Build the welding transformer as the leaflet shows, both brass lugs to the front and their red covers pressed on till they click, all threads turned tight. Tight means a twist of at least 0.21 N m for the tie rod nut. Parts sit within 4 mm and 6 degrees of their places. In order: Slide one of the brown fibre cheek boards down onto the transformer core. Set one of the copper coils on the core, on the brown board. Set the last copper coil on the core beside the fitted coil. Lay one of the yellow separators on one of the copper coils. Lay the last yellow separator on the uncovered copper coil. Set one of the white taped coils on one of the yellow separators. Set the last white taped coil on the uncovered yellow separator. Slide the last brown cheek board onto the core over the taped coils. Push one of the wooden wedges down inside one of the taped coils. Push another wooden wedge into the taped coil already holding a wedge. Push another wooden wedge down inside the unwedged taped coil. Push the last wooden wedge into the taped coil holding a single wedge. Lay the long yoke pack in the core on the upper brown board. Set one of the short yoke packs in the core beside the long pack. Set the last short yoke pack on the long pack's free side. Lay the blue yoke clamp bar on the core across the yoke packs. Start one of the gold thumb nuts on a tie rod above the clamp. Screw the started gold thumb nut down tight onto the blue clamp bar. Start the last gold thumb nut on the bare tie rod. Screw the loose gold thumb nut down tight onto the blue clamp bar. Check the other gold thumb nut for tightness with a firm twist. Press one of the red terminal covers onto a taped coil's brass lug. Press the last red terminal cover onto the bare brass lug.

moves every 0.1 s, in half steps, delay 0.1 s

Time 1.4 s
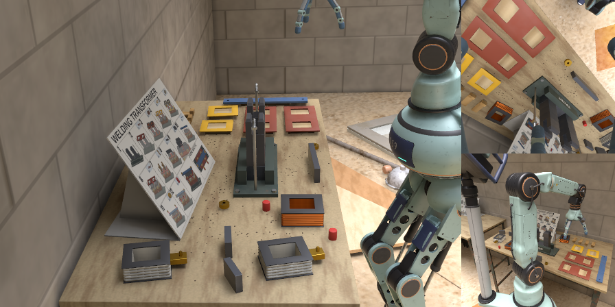C525 R560614720501600500525500403142t500418647i571541647m429541647e638536686

hold
Rt500498499i502501499m498501499
Rt500490495i509505495m491505495
Rt500481488i518510489m482510489
Rt500476483i521512484m479512484
Rt500481485i517510486m483510486
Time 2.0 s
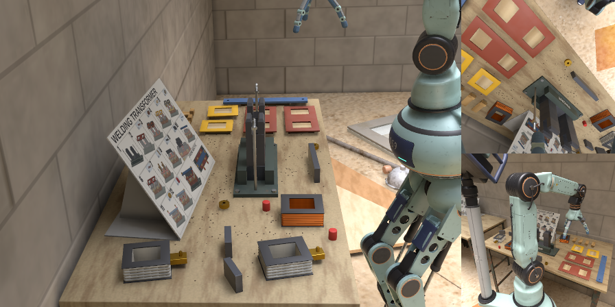C525 R560614720501600500525500403142t500401636i586549638m414549638e638536686

Rt500490491
hold
hold
R498502500t500501500i499500500m501500500
R490516503t500512510i489494508m511494508
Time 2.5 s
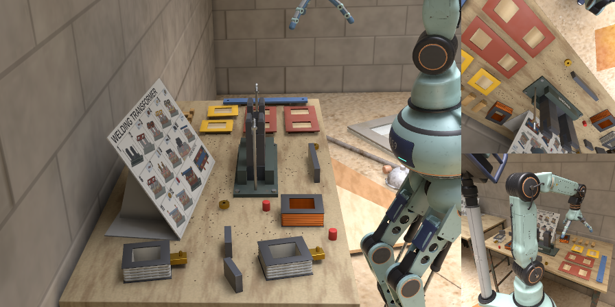C525 R560614720501600500525500403142t500391627i595555629m405555629e637536686

R481536507500504500500
R467562511500512500500t500511509i489494508m511494508
R458586514500522500500t500507504i492495506m508495506
R454600515500532500500t500506504
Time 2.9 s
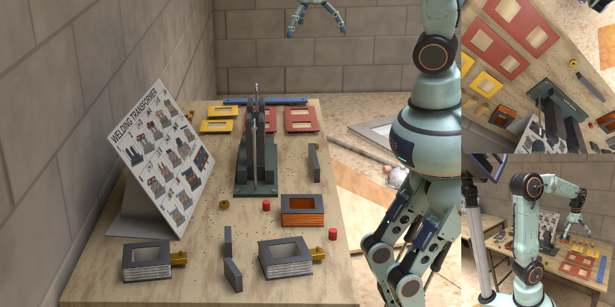C525 R555624722501600500519500402142t500403637i584549637m416549637e628537690

R452602515500538502500t500505503i495497504m505497504
R450604517500540502500
R450602517500540502500i496498502m504498502
R446600518500542502500t500511505i484491507m516491507
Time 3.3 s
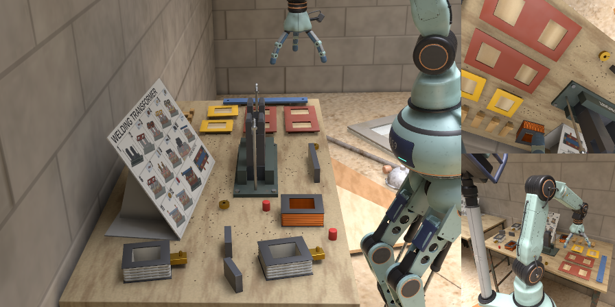C525 R544647725501600500491500400142t500408641i578545642m422545642e610542697

R442598518500542502500t500501500i495497502m505497502
R440598519500540502500t500508504i486492506m514492506
R440600519500540502500t500496498i508505496m492505496
R444598518500536502500t500497499
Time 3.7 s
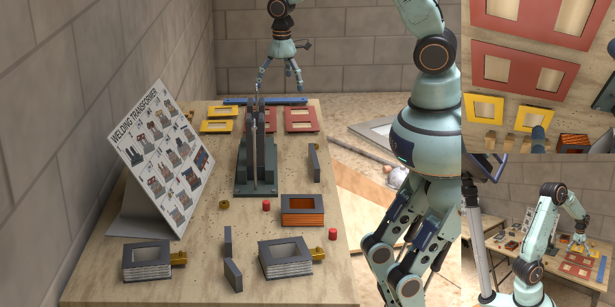C525 R532668729501600499461500408142t500415644i567539647m433539647e591554704

R450592515502528502500
R465576511503516504500
R480552505501506504500i502501499m498501499
R492526503
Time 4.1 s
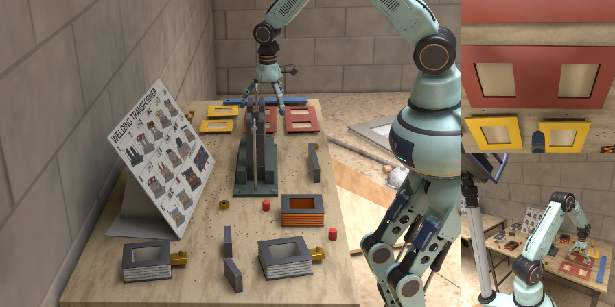C525 R522687732501600500446500416142t500410642i577545642m423545642e579565709

hold
R500500500
hold
R500502500
R500514500
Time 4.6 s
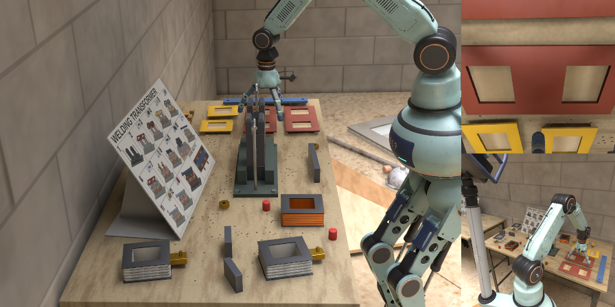C525 R522689732500600500446500416142t500410642i578545642m422545642e578565709

R500528500502500498500
R498532500
R500530500
R502518500
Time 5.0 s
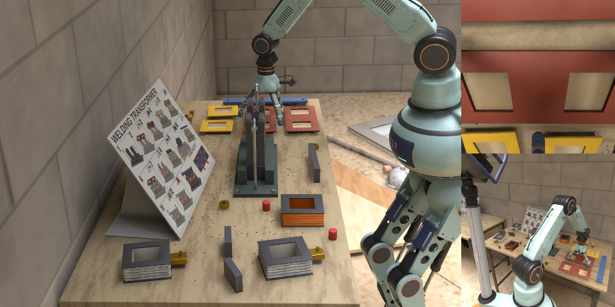C525 R522694732501600501446501416142t500410642i578545642m422545642e575569710

hold
hold
Rt500506504i496497503m504497503
Rt500513505i491494505m509494505
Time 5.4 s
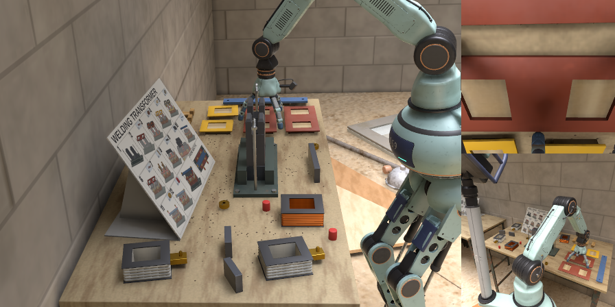C525 R522696732501600501446501416142t500411643i577545642m423545642e575569710

Rm509494504
Rt500508502i491495503m509495503
Rt500494498i488493501m497502499
Rt500494498i494498502m508496503
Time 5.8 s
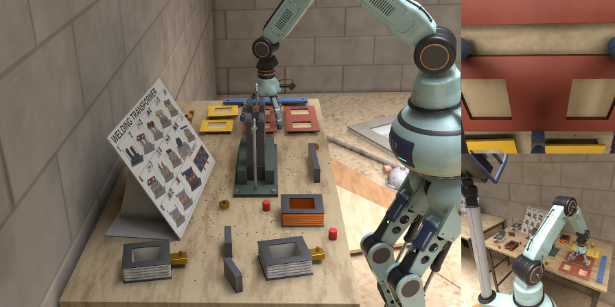C525 R522696732501600501446501416142t500420646i568538646m427542645e575569710

Rt500500501i492498503m515491505
Rt500508503i487494505m522488507
Rm520489506
Ri485494504
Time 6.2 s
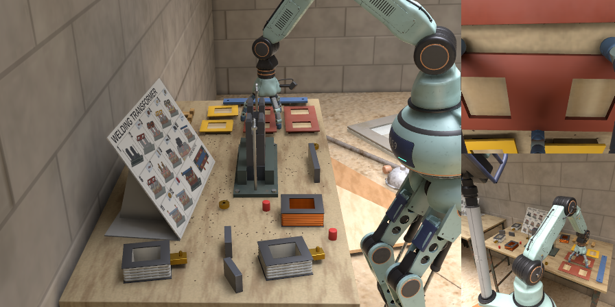C525 R522696732501600500446501416142t500417646i565533648m430540646e575569710

hold
hold
R498480500
R498456498
R499426494
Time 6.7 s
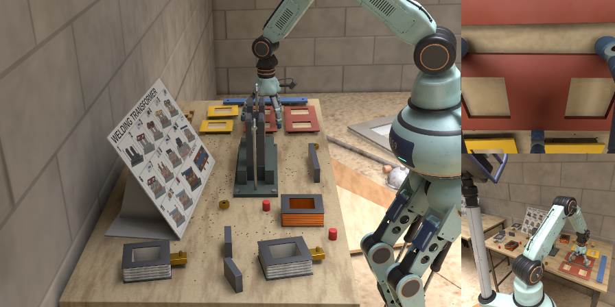C525 R522693732501600500446501416140t500419646i564532649m429540646e577567709

R501402490
R499388482
R498386472
R496388460
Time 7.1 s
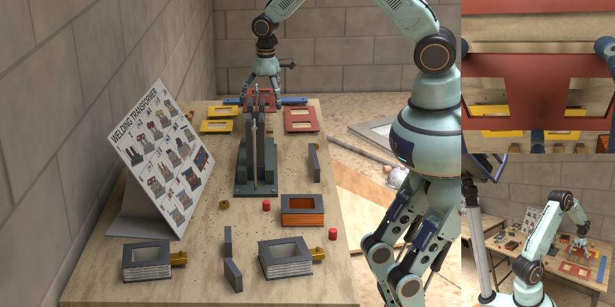C525 R522671729501600501445501416140t500419646i564531649m429540646e588556704

R497394450
R495398438498500500500
R496406426
R492418414
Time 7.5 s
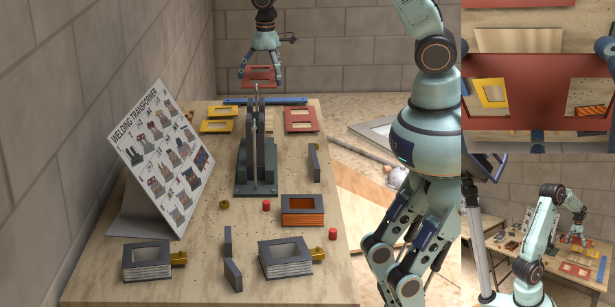C525 R521648717500600500445501416140t500419646i564531649m429540646e598548696

R492432404
R491448394
R490466386
R489482382
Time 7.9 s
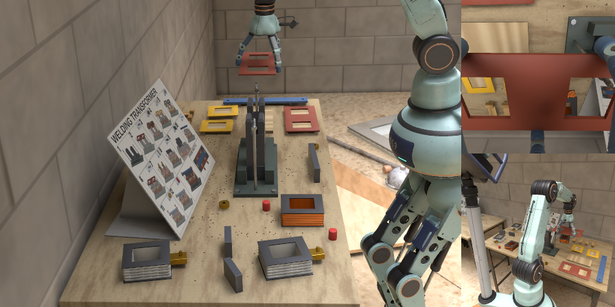C525 R519635696500600501445501416140t500419646i564531649m429540646e601546689

R489492382
R489496380
R491500380
R491506380
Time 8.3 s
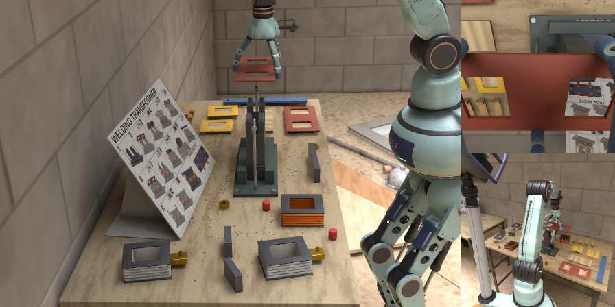C525 R517633670501600501445501416140t500419646i564531649m429540646e599548681

R492514386
R492532400
R495548422
R497554454
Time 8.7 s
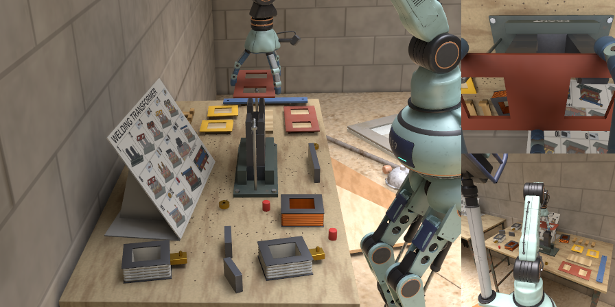C525 R516638647501600501445501416140t500419646i564531649m429540646e593553673

R499546482
R500528498
hold
hold
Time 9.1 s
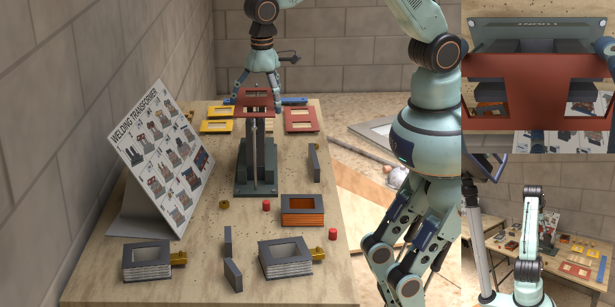C525 R516646642501600501445501416140t500419646i564531649m429540646e591554671

R500498500
R500500500
R500510502500498500500
R499522504
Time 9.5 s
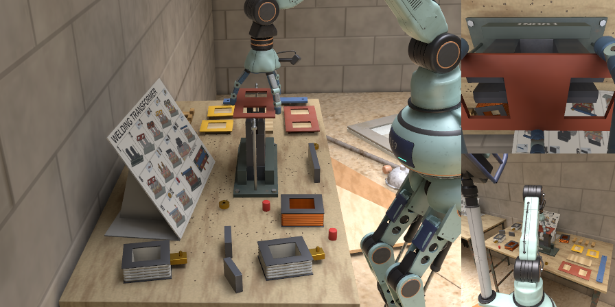C525 R516647642500600501446501416140t500419646i564531649m429540646e591555671

R499530504
R500536502500500502500
R502548500501500508500
R504560499501500518500
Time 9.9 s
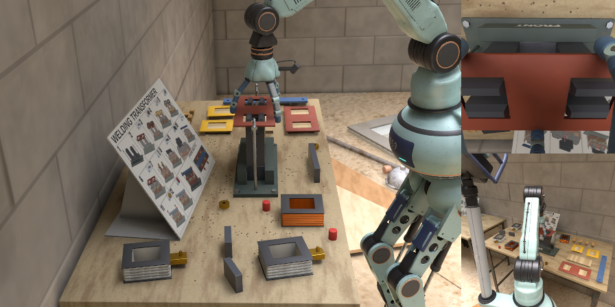C525 R516655643498600501446500416140t500419646i564531649m429540646e590556671

R506570501503500532500
R508572501504500540500
R510574499501500536500
R508572499500500526500
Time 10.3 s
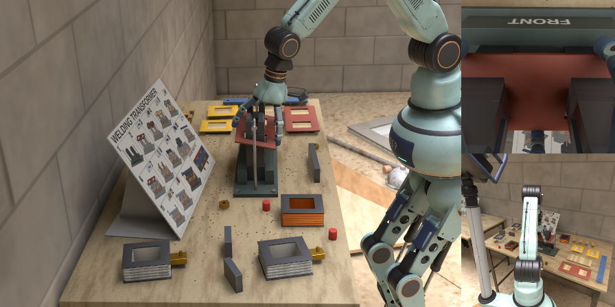C525 R516671643473596502448488416139t500419646i564531649m429540646e592555669

R506562497
R504548497
R502526500
hold
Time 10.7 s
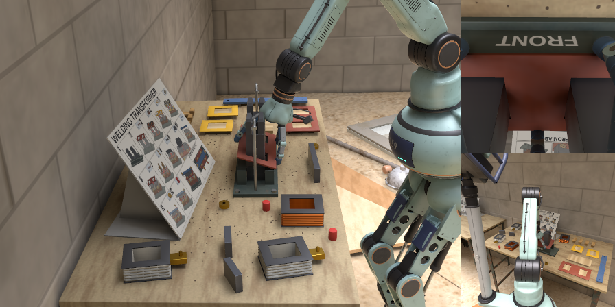C525 R517682643468595502449485416139t500419646i563530649m429540646e588558667

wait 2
Ri489498502
Rt500501500i496502500m513494504
Rt500494497i508509496m500501500
Rt500489495i516514492m492505496
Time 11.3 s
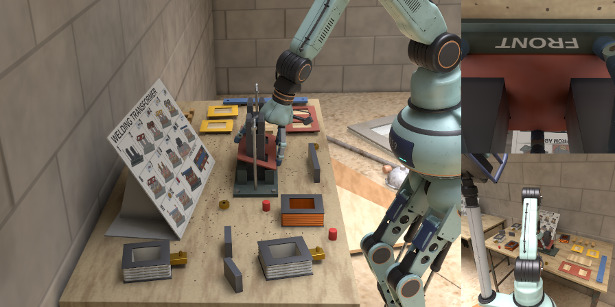C525 R517682643468595502449485416140t500419646i564531649m429540646e588558667

Rt500488494i517514491m491506494
Rt500493496i513511492m492505495
Ri505505497
Ri500502499m499501499
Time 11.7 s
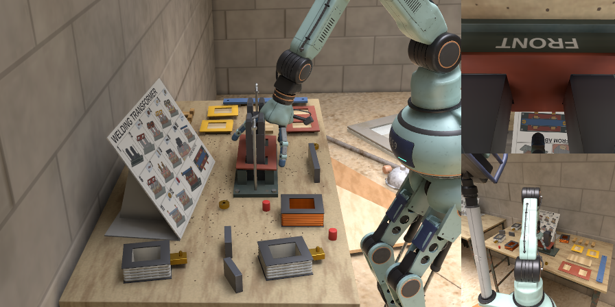C525 R517682643468595502449485416142t500408640i581546640m421546641e589558667

hold
R500498500t500501501
R500480500
R500458500
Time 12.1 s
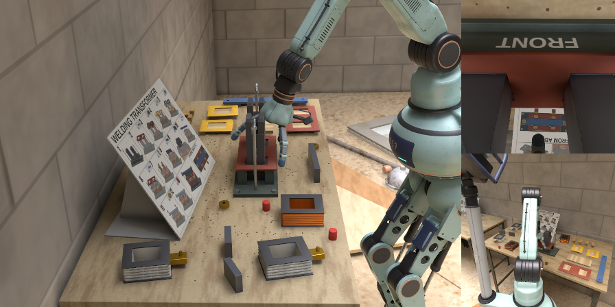C525 R517681643468595502449485416142t500408640i580546640m420546640e589558667

R499432508
R499410518
R499398533
R498398545
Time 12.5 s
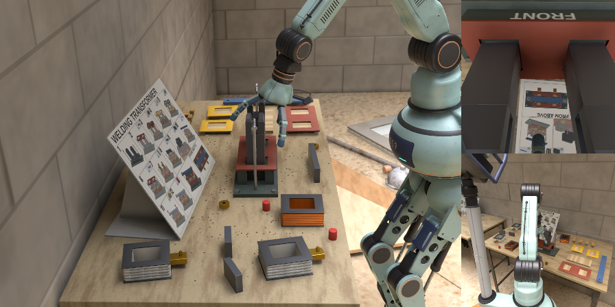C525 R517662647468595502449485416142t500408641i580546640m420546640e599549673

R493402553
R484408557
R464414560
R444424560
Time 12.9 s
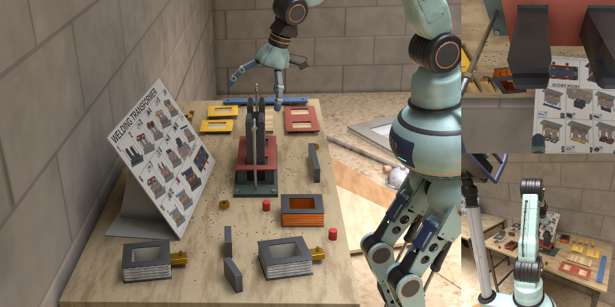C525 R513641659468595502449484416142t500408641i580546640m420546640e607544680

R431442552
R428456545502500502500
R442472531
R460486518
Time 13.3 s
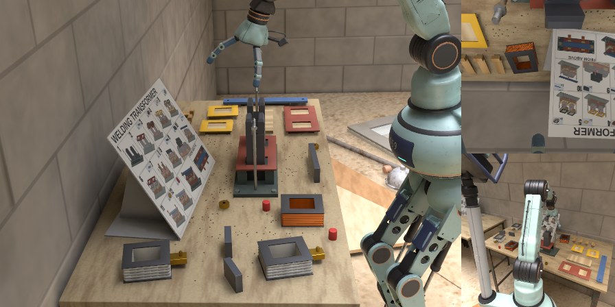C525 R498631669468595502449485415142t500408641i580546640m420546640e600547682

R479496507
hold
hold
hold
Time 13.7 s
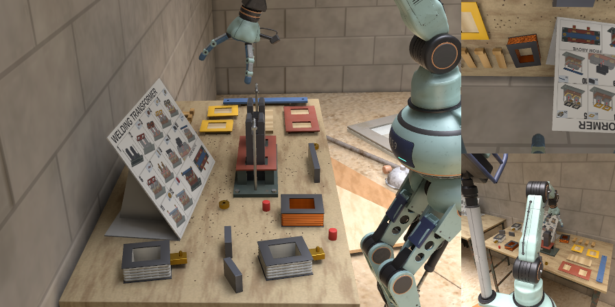C525 R496631669468595502449485415142t500408641i580546640m420546640e598548682

B502501499
B508506496
B517513492
B527520487
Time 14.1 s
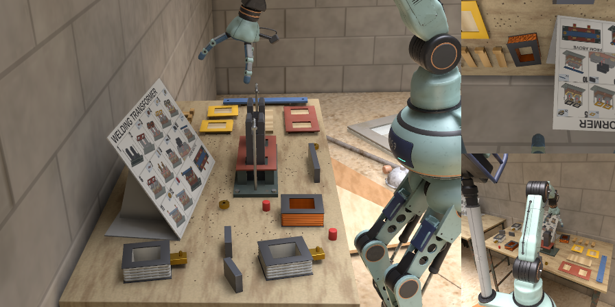C525 R493630669468595503448484416142t500408641i580546640m420546640e595548679

B535525483
B541529479
B544531478
B544531478
